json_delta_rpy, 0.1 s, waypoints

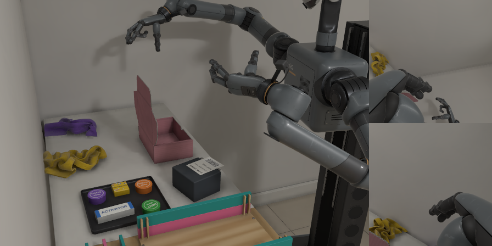R 636 -314 380, 28 27 -92, 92 19 34, 96, tips 17 -13 122, 29 106 123, 6 107 125, -13 40 67. L 421 200 445, -7 -93 36, -94 18 29, 96, tips 17 13 122, 29 -106 123, 6 -107 125, -13 -40 67. Base. Camera 723 1223 736, -14 -90 -41, -99 16 0

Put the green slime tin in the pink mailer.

{"right": {"position": {"x": 0.1, "y": -0.2, "z": -0.6}, "rotation": {"roll": -0.2, "pitch": -0.3, "yaw": 0.0}, "thumb": {"thumb_x": 0.0, "thumb_y": 0.3, "thumb_z": 0.1}, "index": {"index_x": 0.0, "index_y": -0.1, "index_z": 0.0}, "middle": {"middle_x": 0.0, "middle_y": -0.1, "middle_z": 0.0}, "ring": {"ring_x": 0.2, "ring_y": -0.2, "ring_z": 0.6}}, "left": {"position": {"x": 15.0, "y": 17.5, "z": 13.9}, "rotation": {"roll": -10.6, "pitch": 3.3, "yaw": -1.4}, "thumb": {"thumb_x": 0.0, "thumb_y": -0.3, "thumb_z": 0.1}, "ring": {"ring_x": 0.2, "ring_y": 0.0, "ring_z": -0.1}}, "base": {"forward": 0.2, "left": 0.0, "turn_left": 0.0}}
